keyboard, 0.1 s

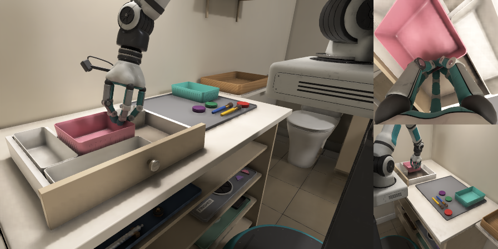R -173 213 544, -18 96 -23, 64 29 71, 9, tips 0 -8 145, 12 -3 147, 8 12 147, -8 13 146, -12 -3 148. Base. Camera 1103, 1 38 93, 100 -4 0

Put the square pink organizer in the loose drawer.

> f7 x9
